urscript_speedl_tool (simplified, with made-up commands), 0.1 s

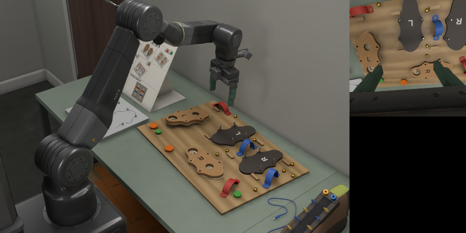R 160 856 1425, -5 100 3, 50 5 -86, 101. Base. Camera 1071, 0 55 83, 100 1 0

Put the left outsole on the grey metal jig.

speedl(in_tool([0.083, 0.059, 0.257, 0.11, 0.03, 0.09]), a=5)
rq_move(21)
set_base([0.000, 0.000, 0.00])
